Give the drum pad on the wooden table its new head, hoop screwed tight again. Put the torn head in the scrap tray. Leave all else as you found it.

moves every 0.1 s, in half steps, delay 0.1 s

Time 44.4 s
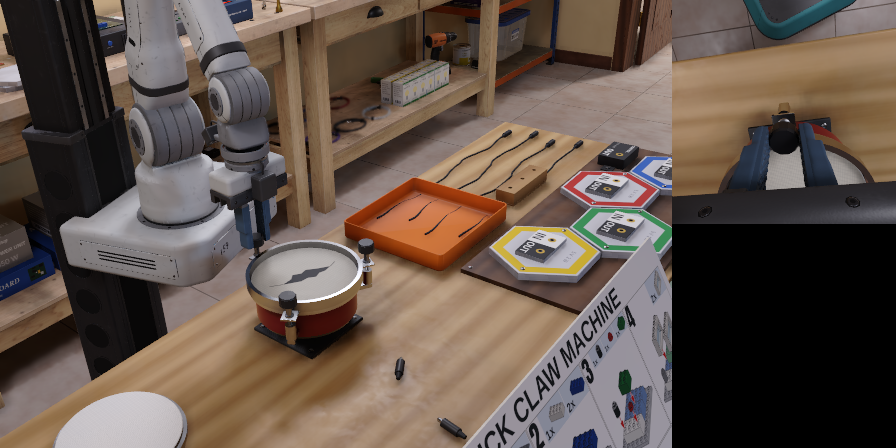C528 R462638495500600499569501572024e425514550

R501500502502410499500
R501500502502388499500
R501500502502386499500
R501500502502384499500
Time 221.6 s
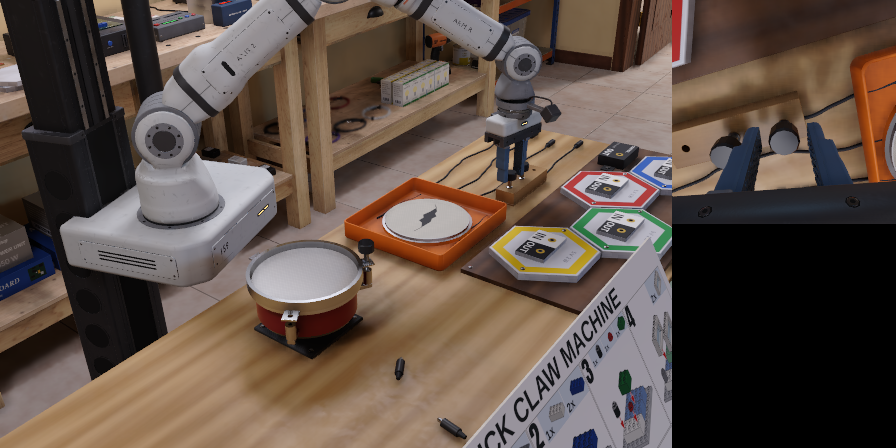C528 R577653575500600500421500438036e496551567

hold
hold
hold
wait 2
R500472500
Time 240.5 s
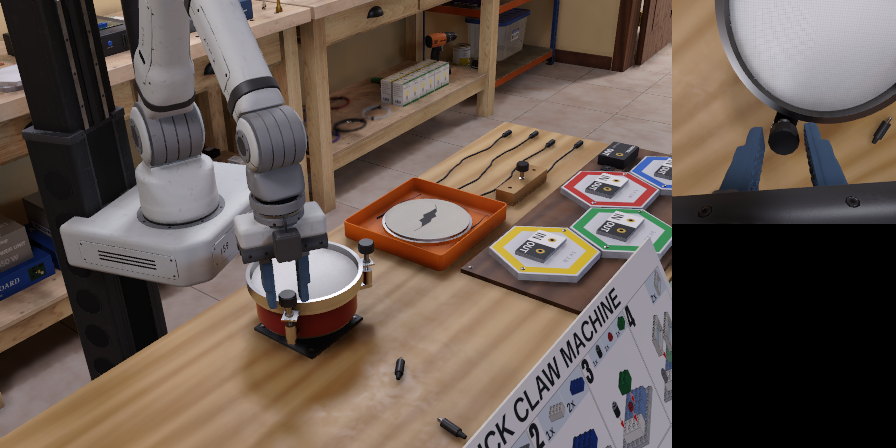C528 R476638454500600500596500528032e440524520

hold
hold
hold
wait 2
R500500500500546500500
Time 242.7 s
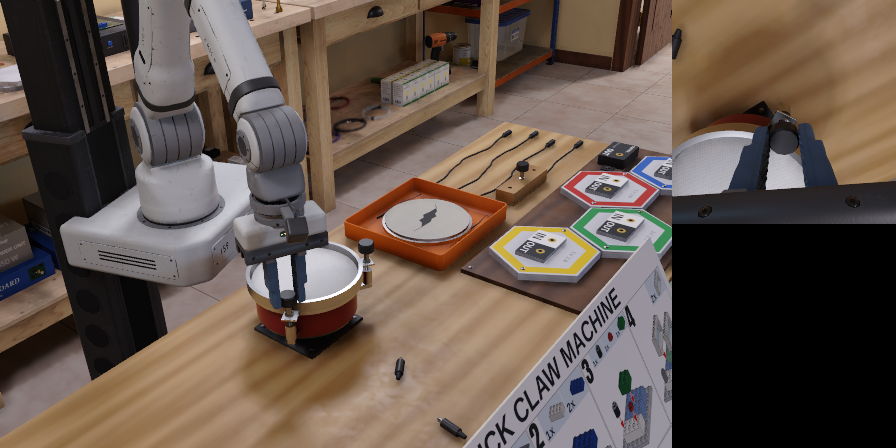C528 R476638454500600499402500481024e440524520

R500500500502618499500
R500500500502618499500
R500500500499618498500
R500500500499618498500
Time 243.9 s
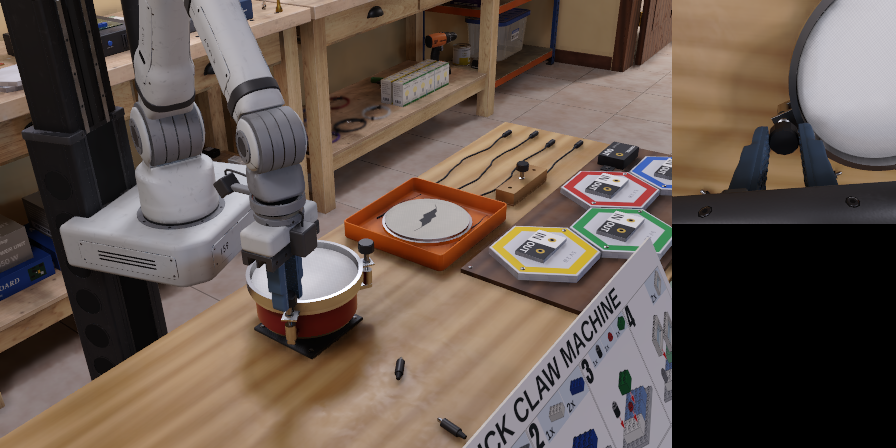C528 R476638454500600500566500575024e440524520

hold
hold
R500500500500492500500
R500500500500454500500
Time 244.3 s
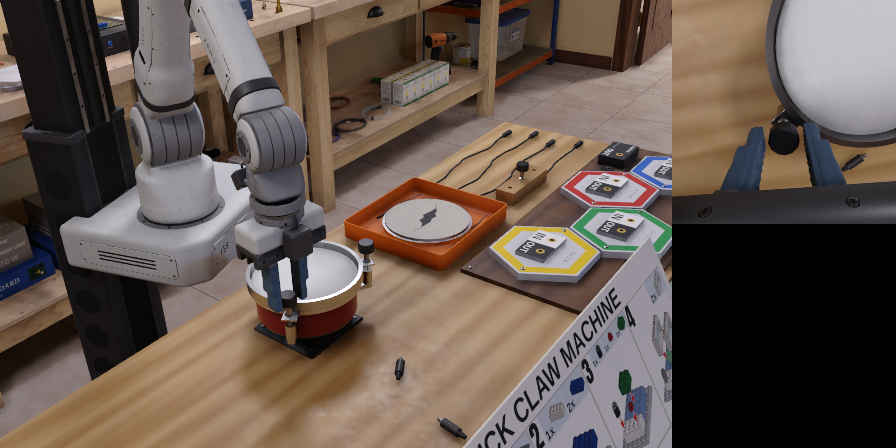C528 R476638454500600500574500567032e440524520

R498500501500410500500
R498500501500386500500
R500500500500382500500
R500500500500382500500
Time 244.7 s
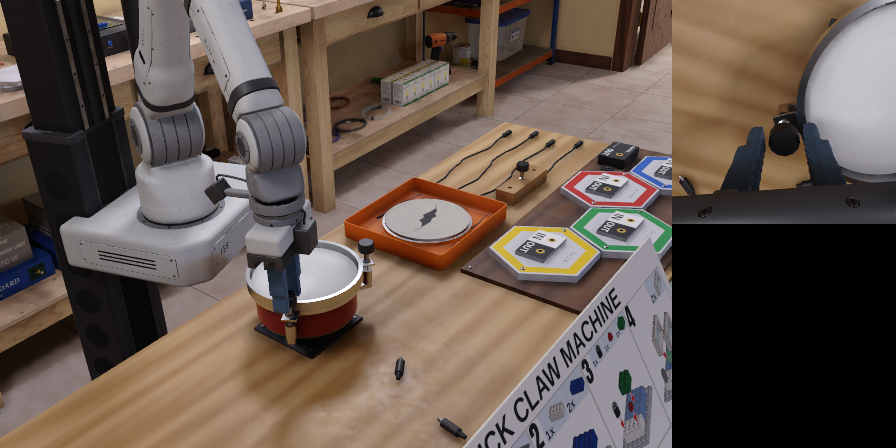C528 R476638454500600500512500599032e440524520

R500500500500382500500
R500498500500384500500
R500498500500384500500
R500500500500382500500
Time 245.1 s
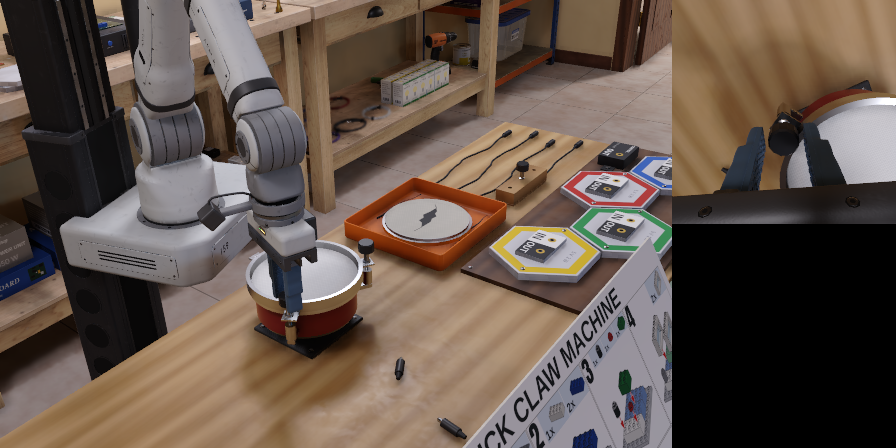C528 R476638454500600500435500576032e440524520

R500500500500382500500
R500500500500382500500
R500500500500382500500
R500500500500382500500
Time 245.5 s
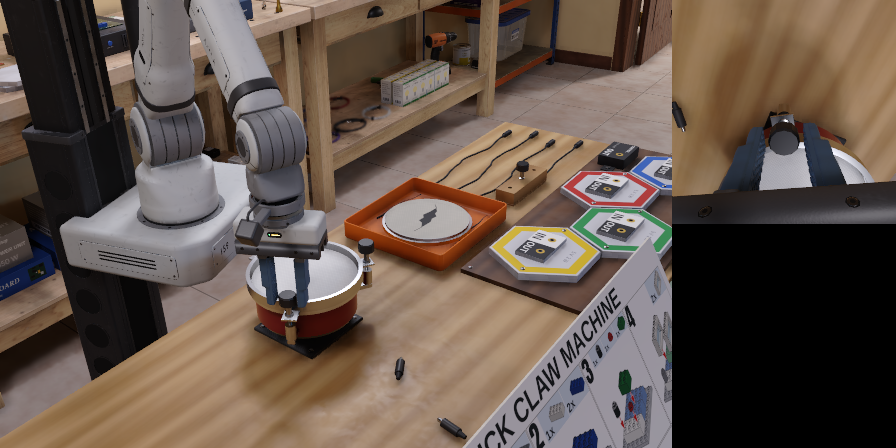C528 R476638454501600500400501503032e440524520

R500500500500382500500
R500500500500382500500
R500500500500382500500
R500500500498382501500
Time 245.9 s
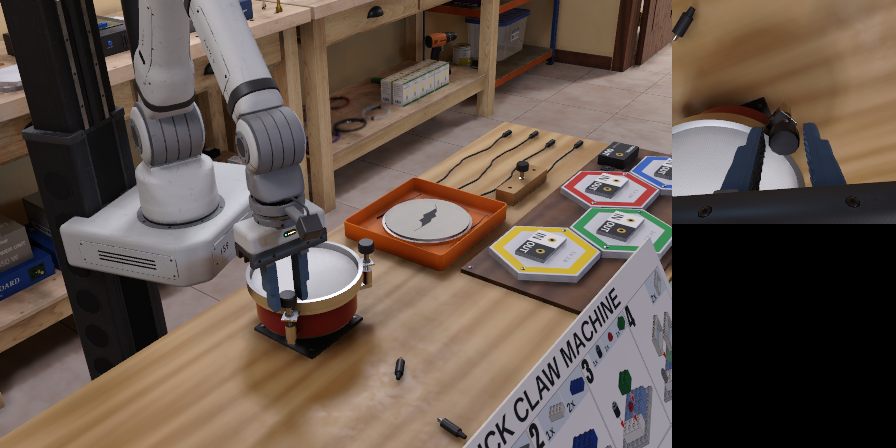C528 R476638454501600500431500428032e440524520

R500498500498382501500
R499498502500382500500
R500500500500382500500
R500500500500382500500
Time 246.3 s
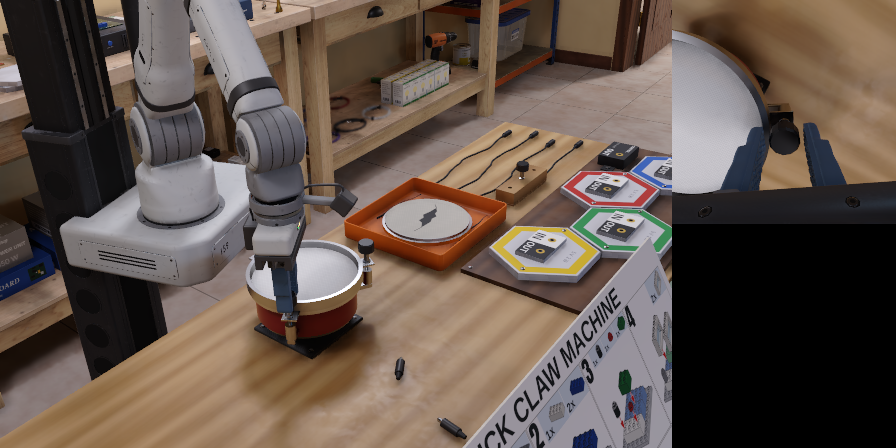C528 R476638454501600500507500400032e440524520

R500500500500382500500
R500500500500382500500
R500500500498382501500
R500500500498382501500
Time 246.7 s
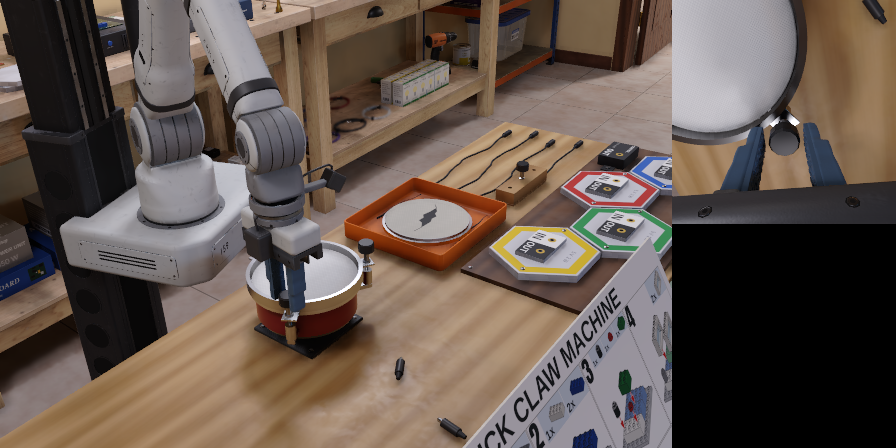C528 R476638454500600500579500439032e440524520

R500498500500382500500
R500500500500384500500
R500500500500390500500
R498500501500428500500
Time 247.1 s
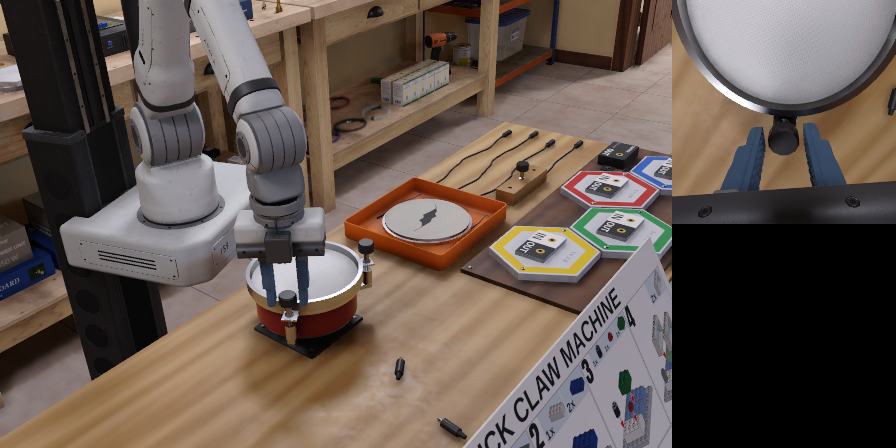C528 R476638454500600500599500516032e440524520

hold
R500500500500496500500
R500500500500500500468
hold
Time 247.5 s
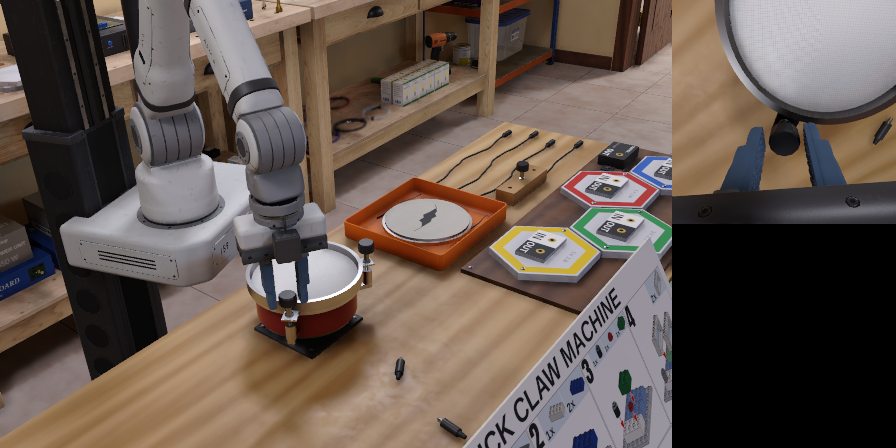C528 R476638454500600500596500528032e440524520

R500498500
hold
R500498500
hold
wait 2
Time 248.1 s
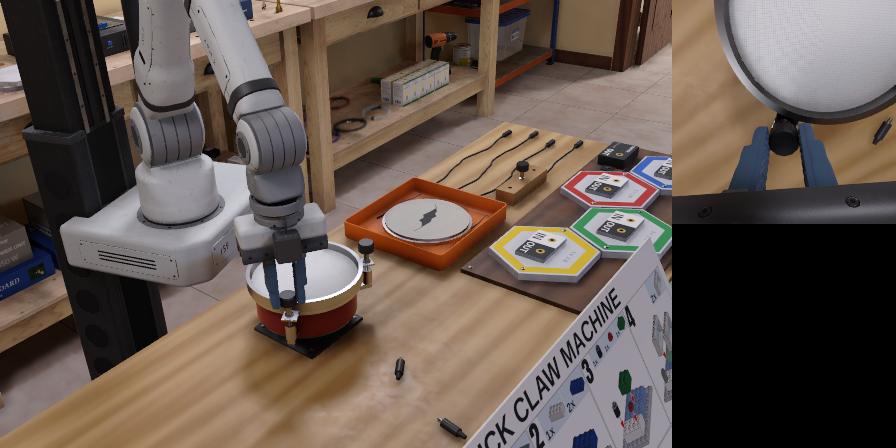C528 R476638454500600500596500528024e440524520

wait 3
R500496500
hold
hold
R500496500500546500500
R500496500500594500500
R500496500500616500500
R500496500500618500500
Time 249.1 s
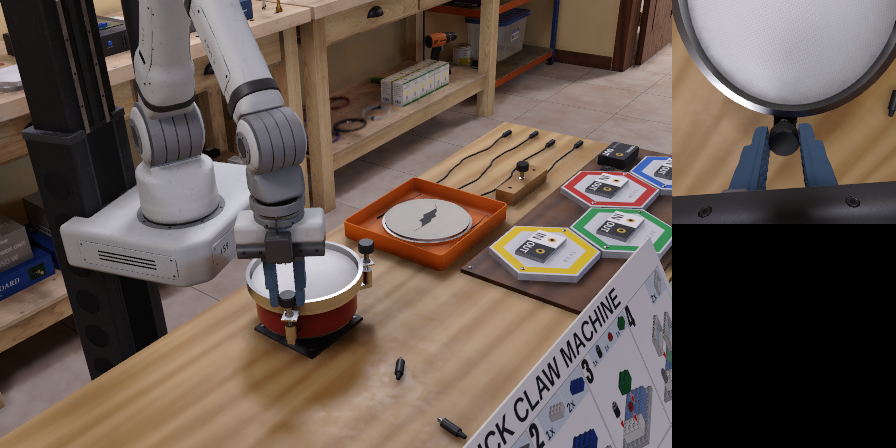C528 R476638454500600500597500477024e440524520

R500496500500618500500
R500496500500618500500
R500496500500618500500
R498496501500618500500
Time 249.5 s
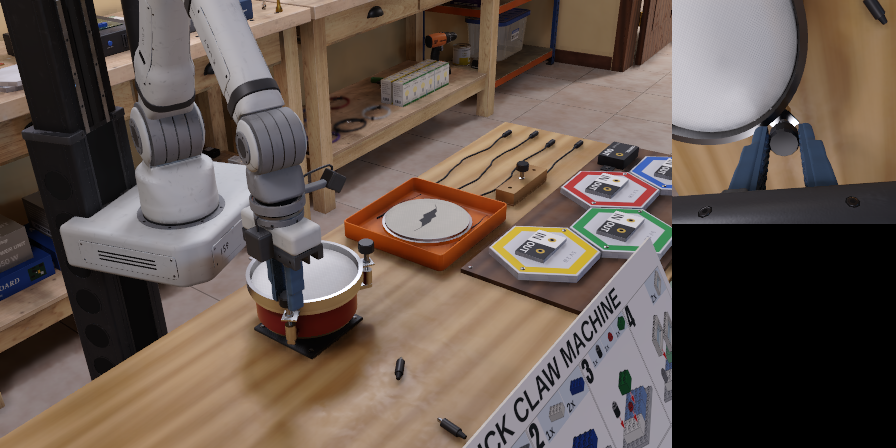C528 R476638454500600500548500412024e440524520

R498496501500618500500
R498496501500618500500
R498496501500618500500
R498496501500618500500
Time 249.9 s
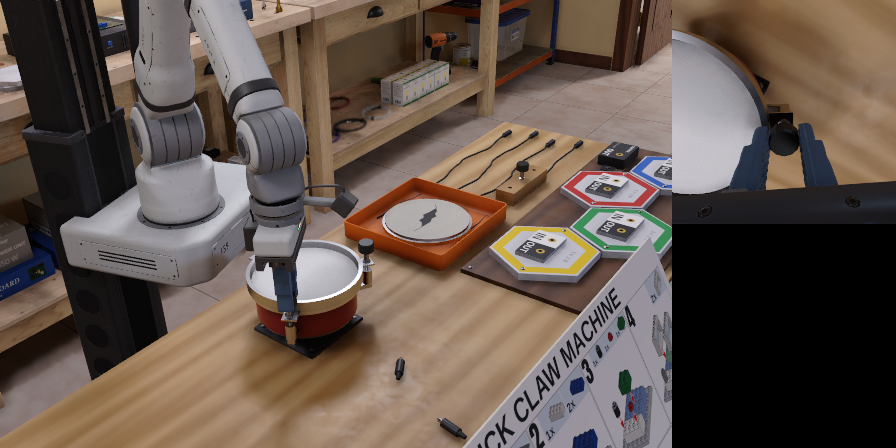C528 R476638454500600500467500406024e440524520

R498496501500618500500
R498496501500618500500
R499496502500618500500
R499496502500618500500
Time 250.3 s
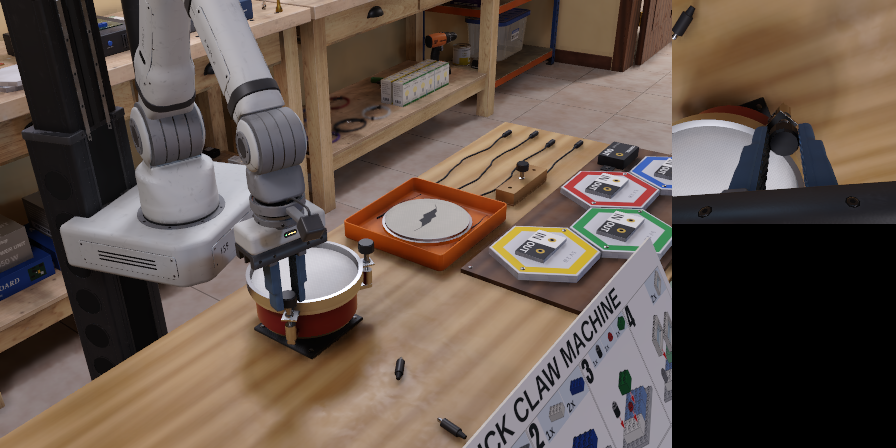C528 R476638454500600500408500461024e440524520

R501496502500618500500
R501496502500618500500
R501496502499618498500
R501496502499618498500
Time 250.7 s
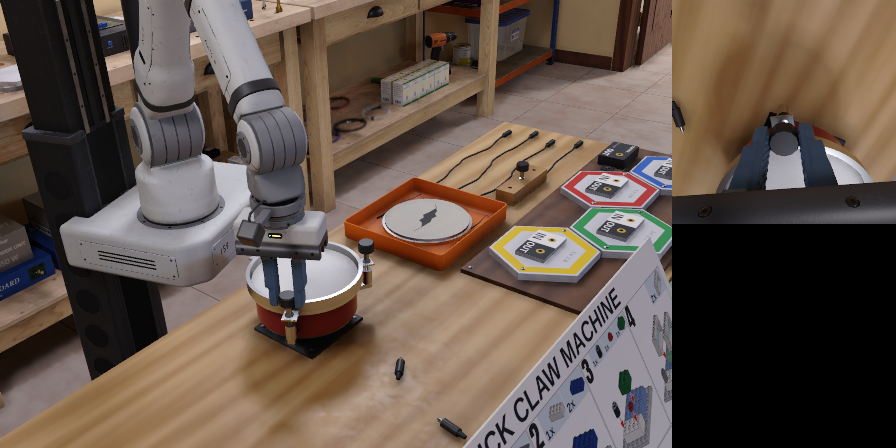C528 R476638454500600500409500542024e440524520

R501496502500618500500
R501496502500618500500
R501496502499618498500
R501496502499618498500
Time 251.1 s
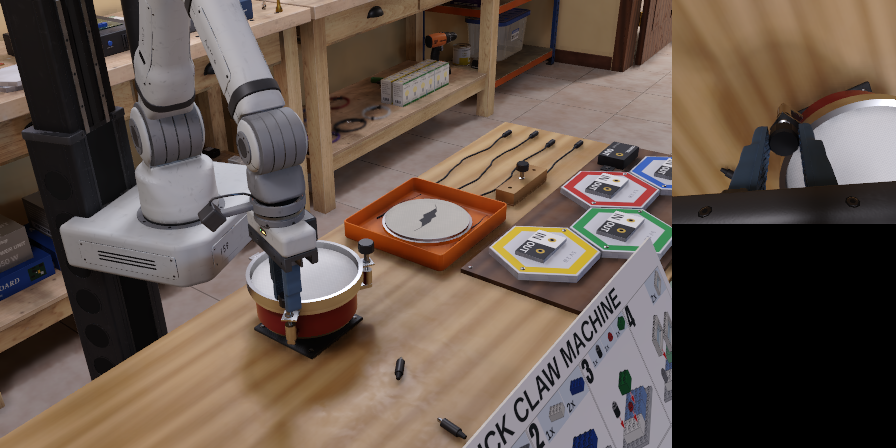C528 R476638454500600500470500596024e440524520

R501496502499618498500
R500496500499618498500
R500496500499618498500
R500496500500610500510
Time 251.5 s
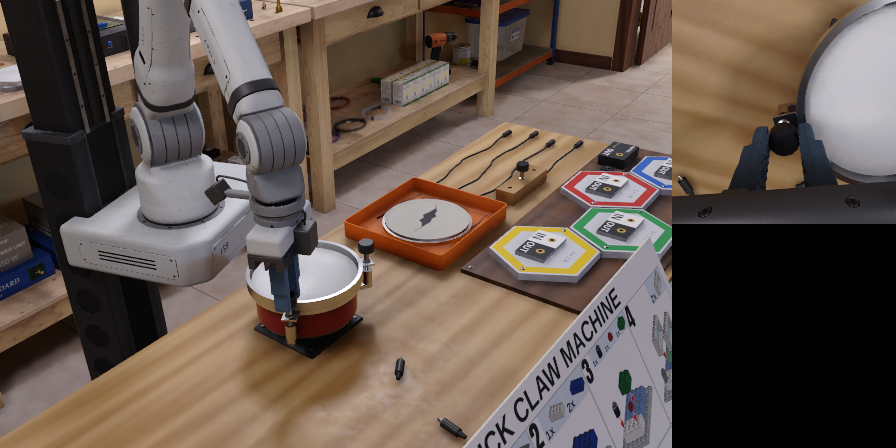C528 R476638454500600500551500586024e440524520

R500496500500572500508
hold
R501498502499506498500
R500500500500492500500
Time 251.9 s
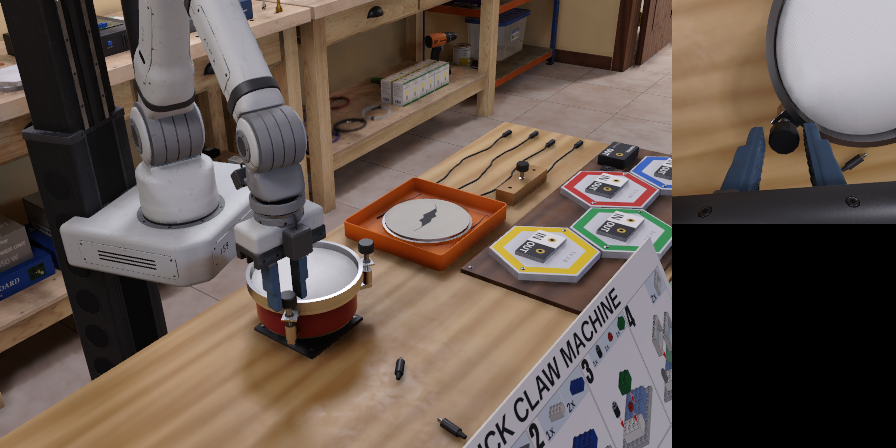C528 R476638454501600500576500565032e440524520

R498500501500454500500
R500500500500412500500
R500500500500390500500
R500500500500384500500
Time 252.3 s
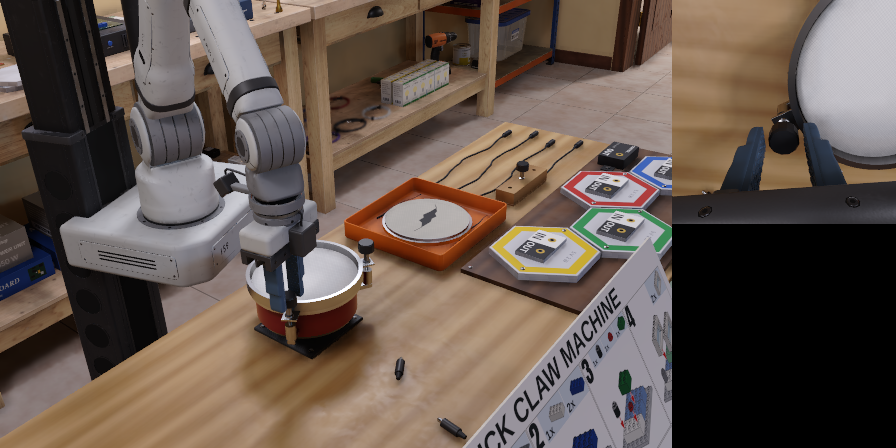C528 R476638454500600500534500594032e440524520

R500500500500384500500
R500500500500384500500
R500500500500384500500
R500500500500384500500
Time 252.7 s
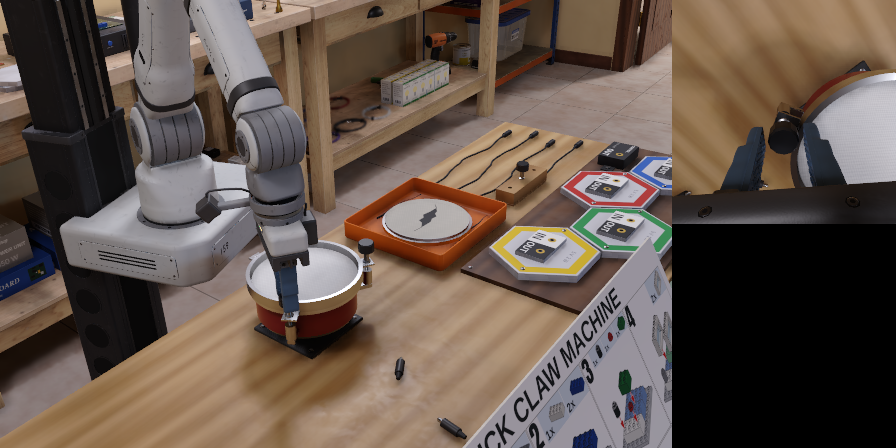C528 R476638454500600500454500589032e440524520

R500498500500384500500
R500498500500384500500
R500500500500384500500
R500500500500384500500
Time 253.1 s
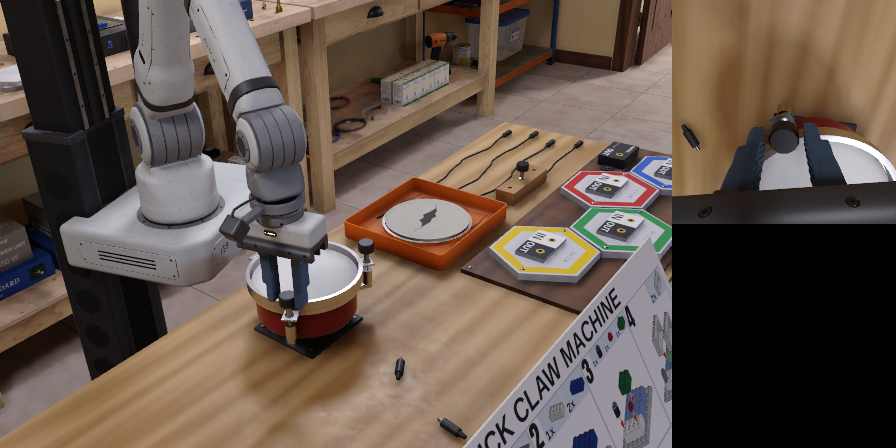C528 R476638454500600500404500527032e440524520

R498500501500384500500
R500498500500384500500
R500500500500386500500
R500500500500384500500
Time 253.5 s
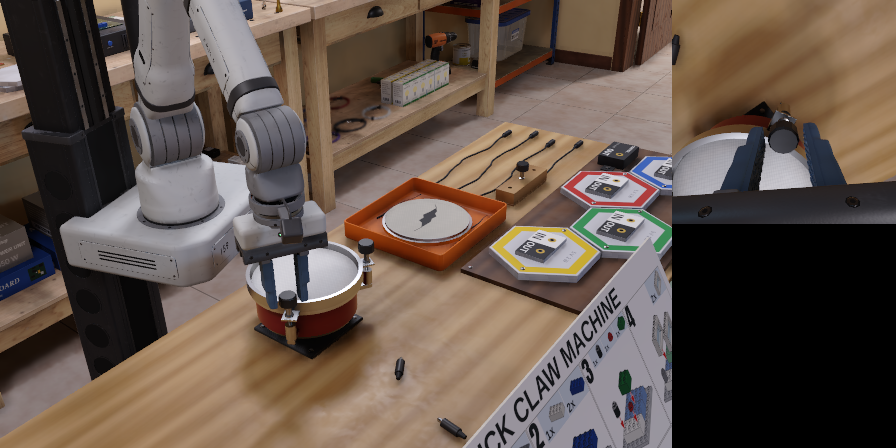C528 R476638454500600500415500448032e440524520

R500500500500384500500
R500500500500384500500
R500500500498384501500
R500500500498384501500
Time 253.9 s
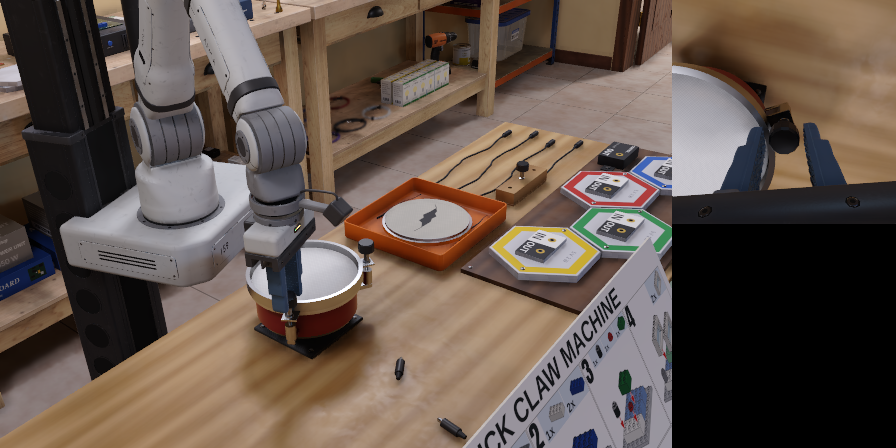C528 R476638454500600500480500402032e440524520

R500498500500384500500
R500498500500384500500
R500500500500384500500
R498500501500384500500
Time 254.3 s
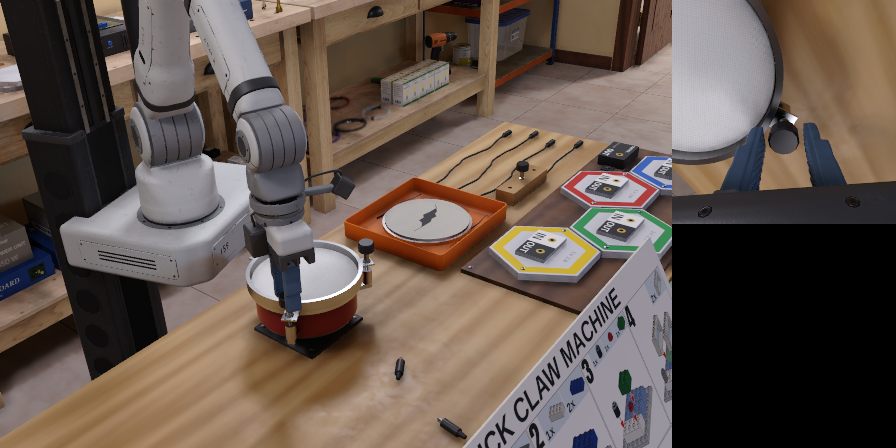C528 R476638454500600500558500419032e440524520

R500500500500384500500
R500500500500386500500
R500500500500386500500
R500500500500392500500
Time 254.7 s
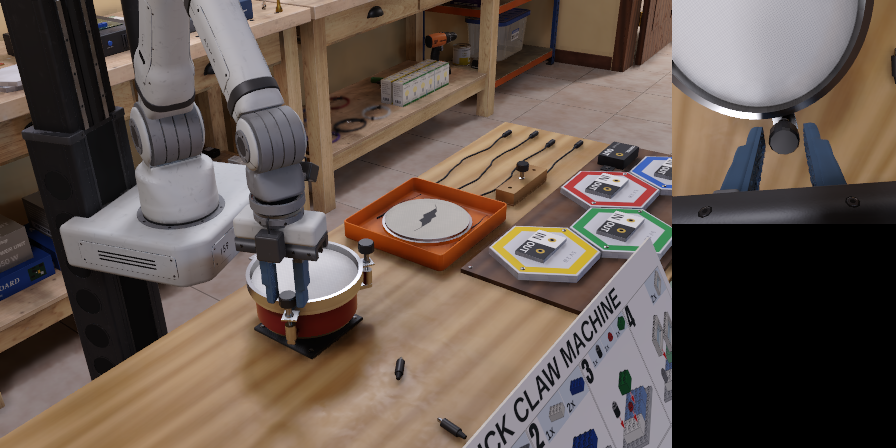C528 R476638454500600500599500487032e440524520

R500500500500428500500
hold
hold
R500498500500500500468
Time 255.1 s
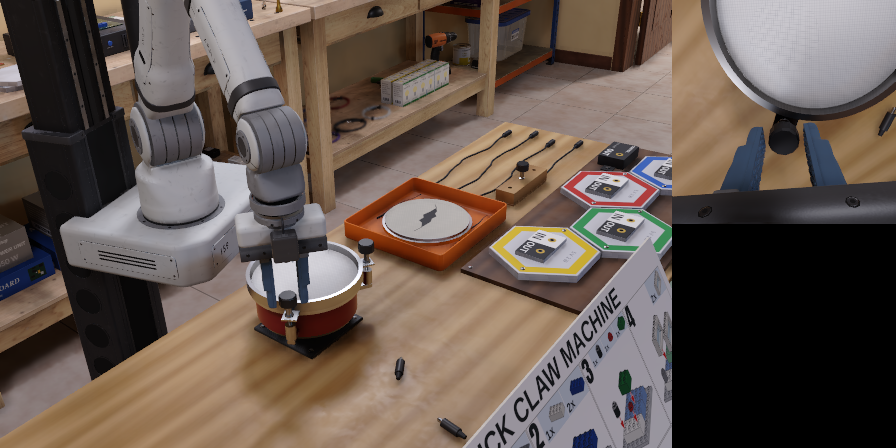C528 R476638454500600500598500518032e440524520

hold
hold
hold
hold
hold
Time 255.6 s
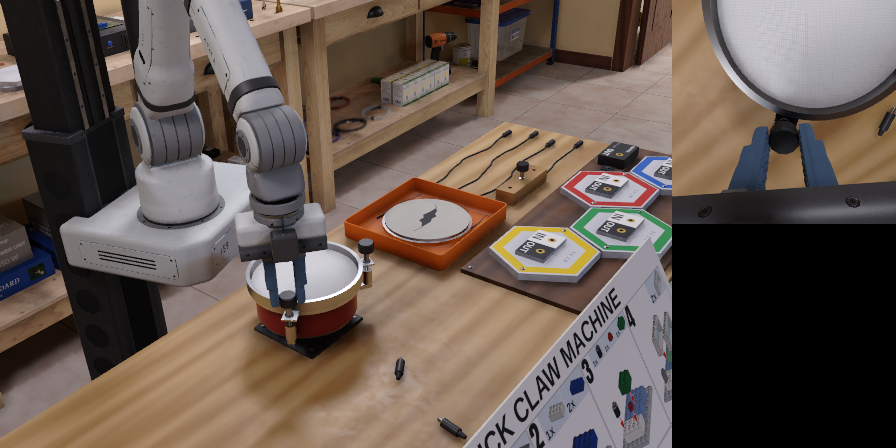C528 R476638454500600500598500519024e440524520

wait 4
R500502500
hold
hold
R500502500500546500500
R500502500500592500500
R500502500500616500500
R500502500500616500500
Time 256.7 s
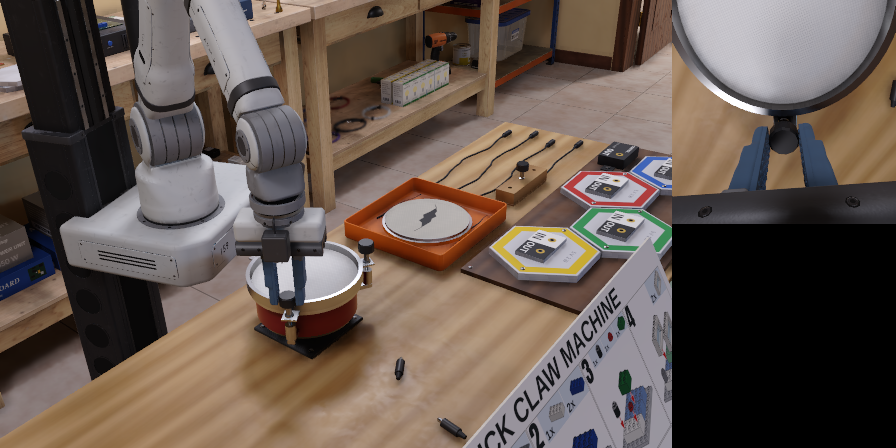C528 R476638454500600500595500469024e440524520

R500502500500616500500
R500502500500618500500
R500502500500618500500
R500502500500618500500
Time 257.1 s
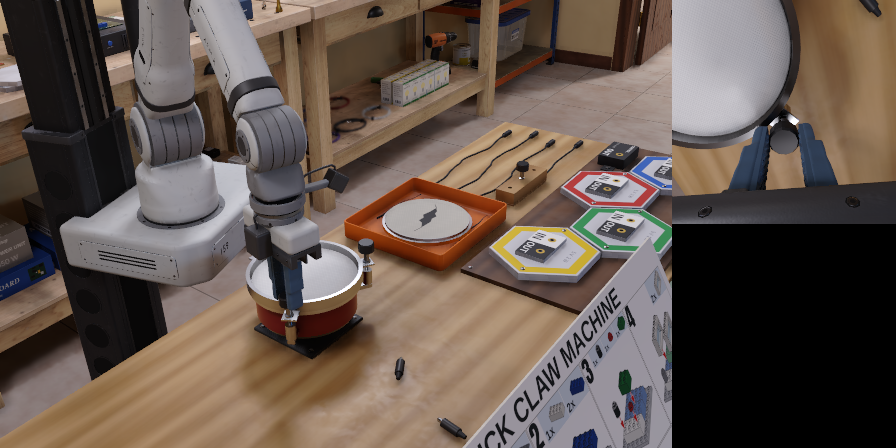C528 R476638454500600500542500409024e440524520

R498502501500616500500
R498502501500616500500
R498502501500616500500
R498502501500618500500
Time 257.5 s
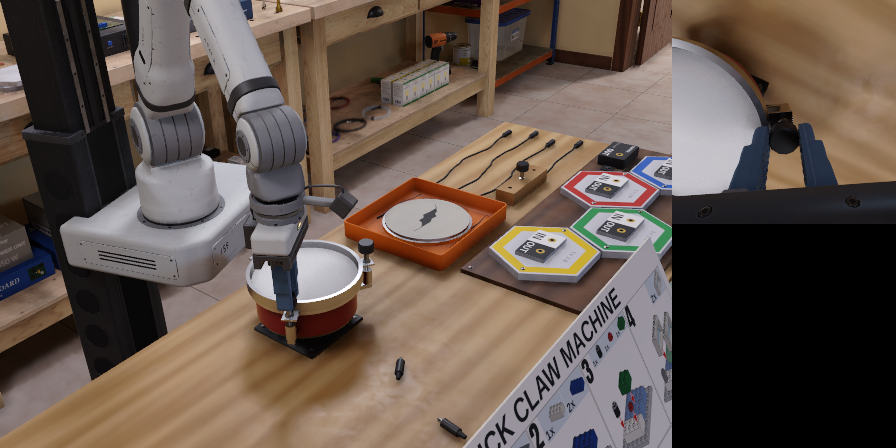C528 R476638454500600500462500408024e440524520

R498502501500616500500
R499502502500616500500
R499502502500616500500
R499502502500616500500
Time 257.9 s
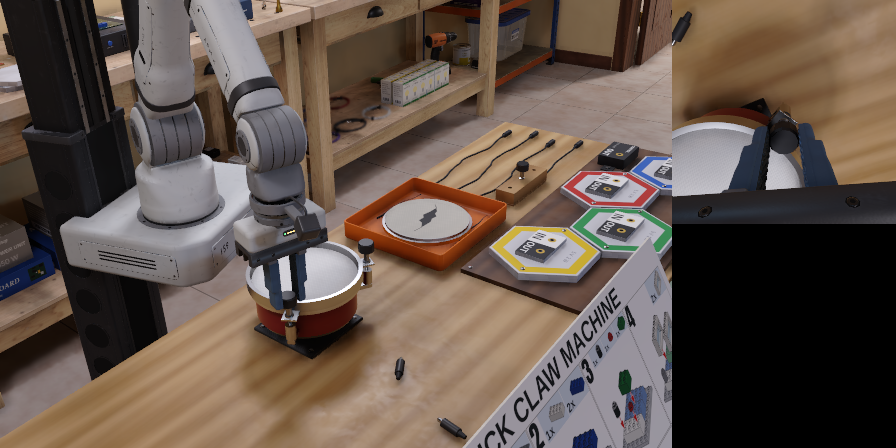C528 R476638454500600500406500465024e440524520

R501502502500616500500
R501502502502616499500
R501504502501616498500
R501504502499616498500
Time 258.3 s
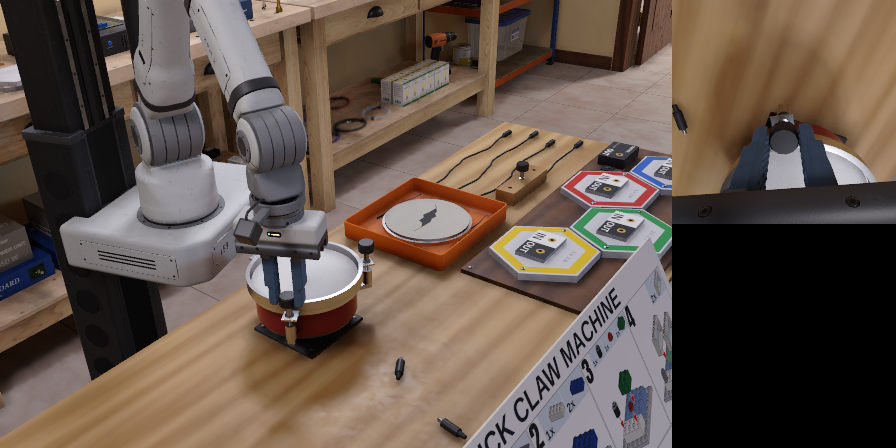C528 R476638454500600500411500545024e440524520

R501504502500616500500
R501504502500616500500
R501504502500616500500
R501504502500616500500
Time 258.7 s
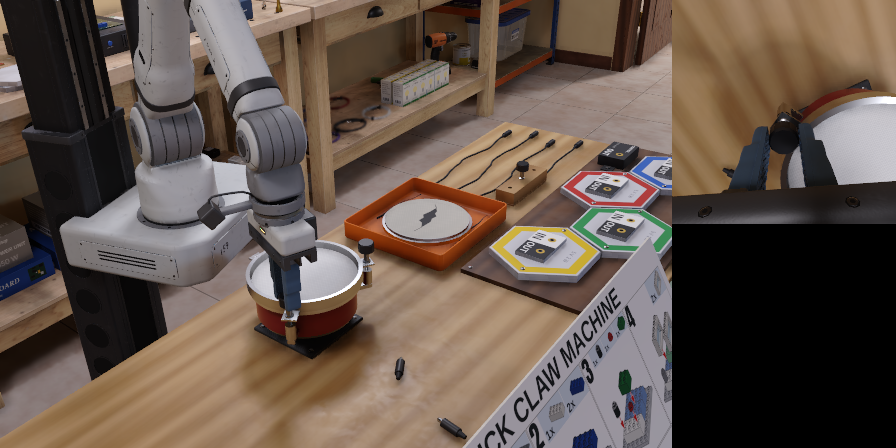C528 R476638454500600499472500596024e440524520

R501504502501618498500
R498502501501618498500
R498502501500618500500
R501502502501610502500
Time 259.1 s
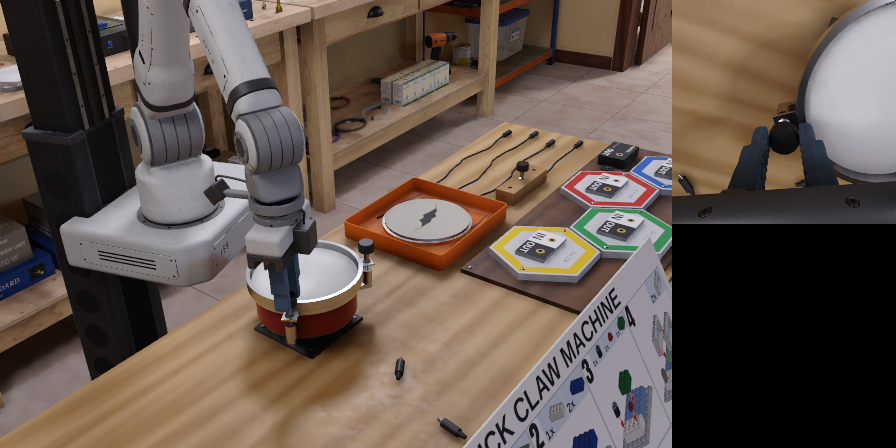C528 R476638454501600500551500586024e440524520

R500502500500574500500
hold
hold
hold
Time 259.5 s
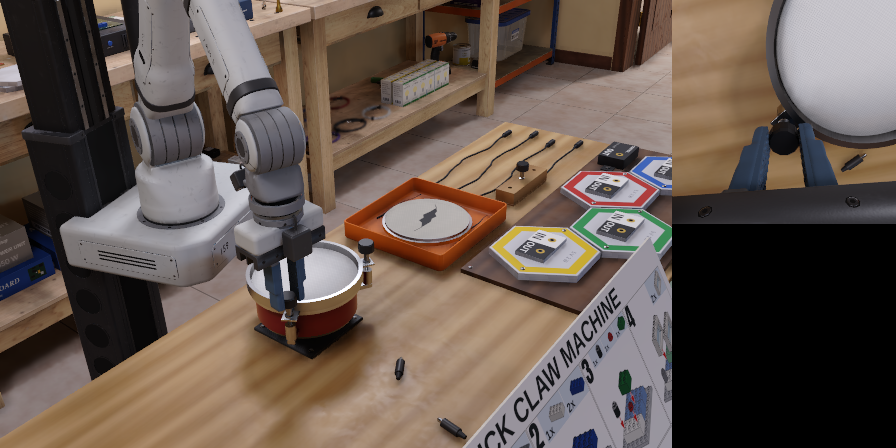C528 R476638454501600499575500566023e440524520

R500500500500502500515
hold
hold
hold
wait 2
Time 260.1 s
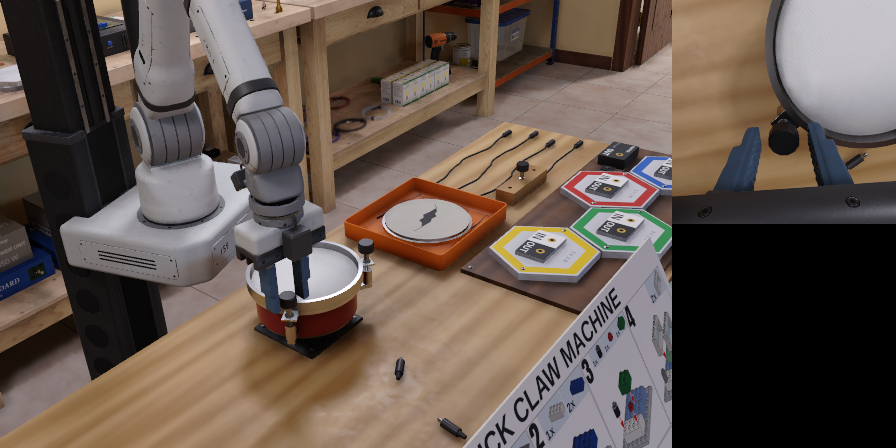C528 R476638454501600499576500565038e440524520

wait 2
R509476512500482500500
R522454527500462500500
R540458549500452500500
R558480567501448502500
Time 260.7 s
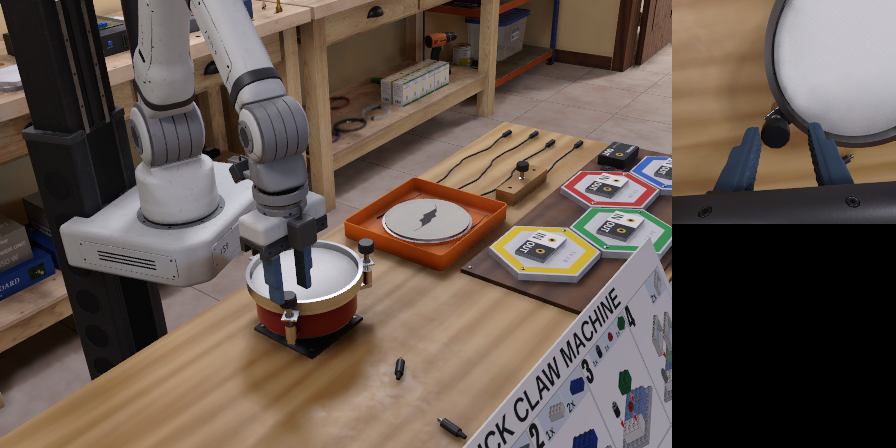C528 R479632458501600499564500577038e439522526

R567496579501446502500
R570498583500446500500
R568498583502448499500
R570500583502448499500
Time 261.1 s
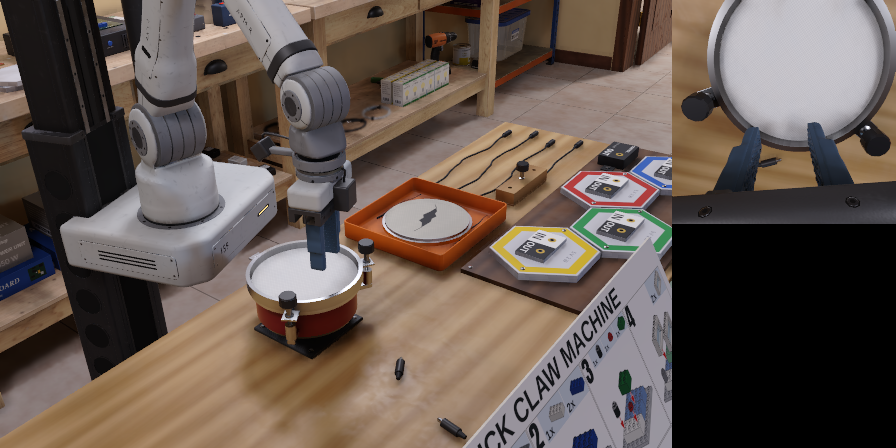C528 R493631474500600499531501595038e443520533

R570500583502448499500
R568500583500448500500
R568500583502448499500
R570500583502446499500
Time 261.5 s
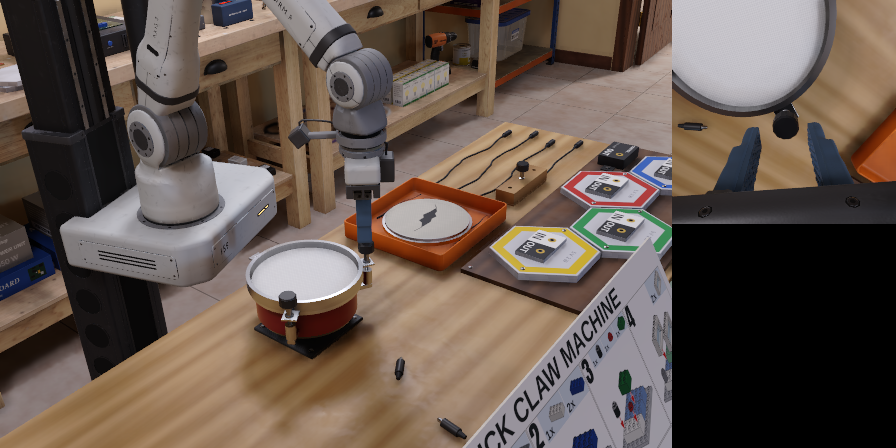C528 R507631491500600499494501600038e447520539

R570500583501448498500
R570500583499448498500
R568500583500448500500
R570500583502446499500
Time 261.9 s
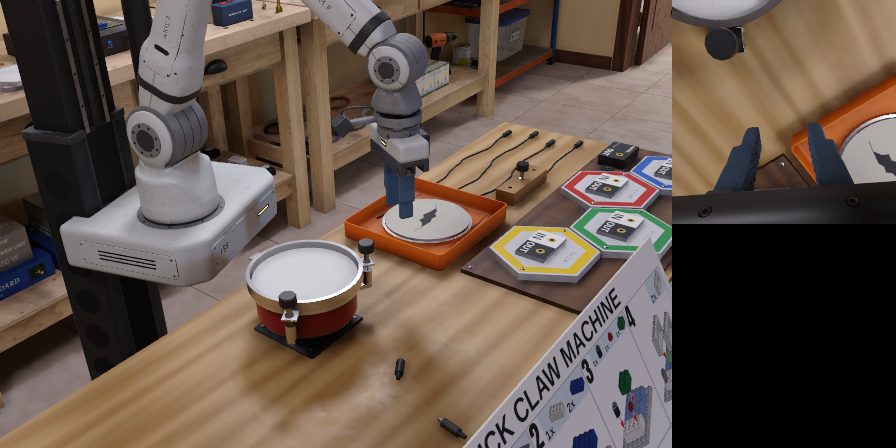C528 R521631508500600499457501590038e453521543

R569500581502448499500
R569500581502448499500
R570500583500448500500
R570500583500448500500
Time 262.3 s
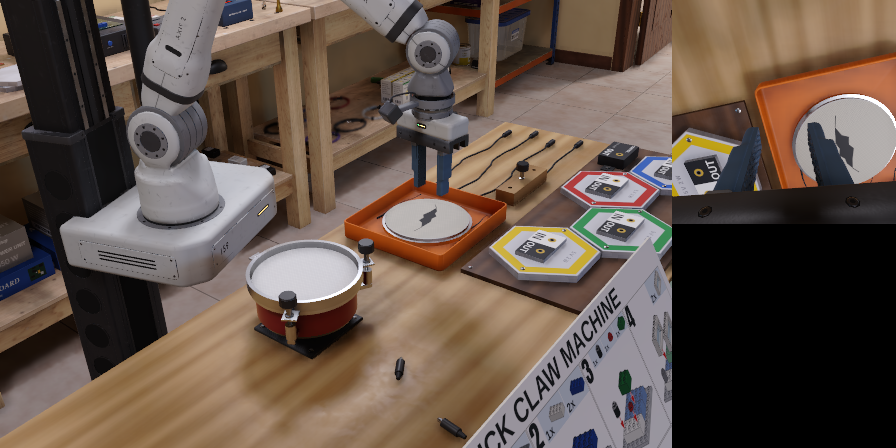C528 R536631525500600500427500568038e461524548

R568498583502448499500
R568498583502446499500
R570500583502446499500
R570502583499448498500
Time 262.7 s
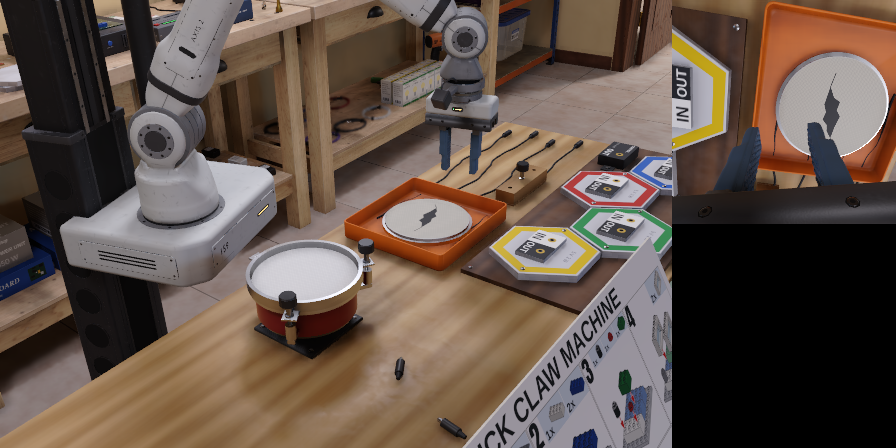C528 R550631542499600500406500535038e471529554

R569500581499448498500
R568500583502448499500
R570500583502448499500
R570502583500448500500
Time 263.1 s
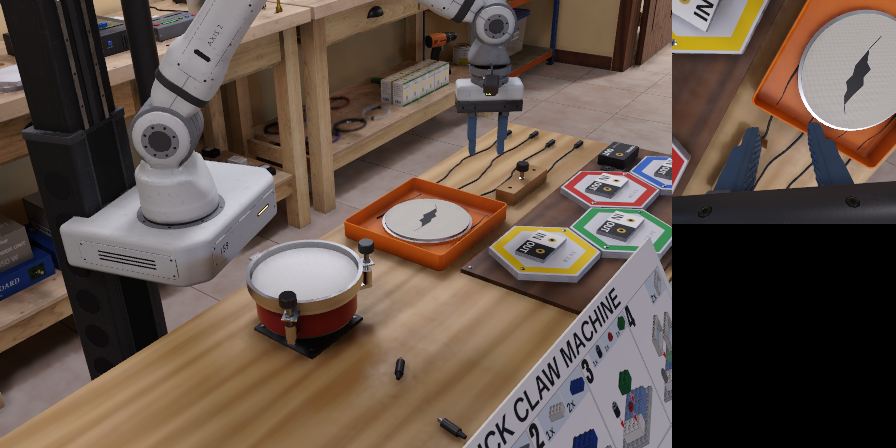C528 R565631559500600500400500499038e481536560

R568502581500448500500
R565508580502448499500
R558528569502448499500
R549552557499448498500
